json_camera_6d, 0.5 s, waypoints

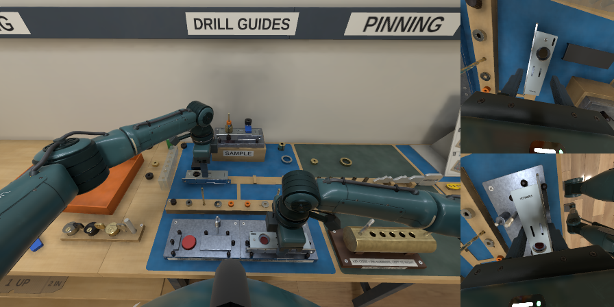R 126 224 491, -1 75 67, -2 67 -75, 44. L -84 47 666, 0 75 66, 2 -66 75, 56. Base. Head 0 41. Camera 546, 0 -75 -66
{"right": {"position": [0.126, 0.224, 0.491], "rotation": [1.000, 0.017, -0.010, -0.019, 0.667, -0.745], "gripper": 0.044}, "left": {"position": [-0.084, 0.047, 0.666], "rotation": [-1.000, -0.007, 0.014, 0.015, -0.659, 0.752], "gripper": 0.056}, "base": [0.000, 0.000, 0.000], "head": [0.001, 0.722]}

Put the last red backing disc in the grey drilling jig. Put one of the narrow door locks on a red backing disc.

{"right": {"position": [0.126, 0.226, 0.491], "rotation": [1.000, 0.022, -0.012, -0.024, 0.667, -0.745], "gripper": 0.032}, "left": {"position": [-0.085, 0.059, 0.676], "rotation": [-1.000, -0.006, 0.015, 0.015, -0.669, 0.743], "gripper": 0.056}, "base": [0.000, 0.000, 0.000], "head": [-0.001, 0.719]}
